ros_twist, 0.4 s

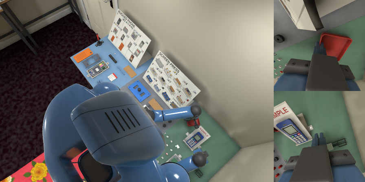R 441 -291 98, 42 -8 -91, -20 -98 0, 6. L 561 -55 21, 0 0 -100, 83 -55 0, 2. Base. Camera 33 -111 1407, 25 32 -92, 79 -61 0

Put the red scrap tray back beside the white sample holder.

right_twist: {linear: {x: 0.000, y: 0.000, z: 0.000}, angular: {x: 0.00, y: 0.00, z: 0.00}}
right_gripper: {position: 0.008}
left_twist: {linear: {x: 0.000, y: 0.000, z: -0.008}, angular: {x: 0.00, y: 0.01, z: 0.00}}
left_gripper: {position: 0.004}
cmd_vel: {linear: {x: 0.000, y: 0.000}, angular: {z: 0.000}}
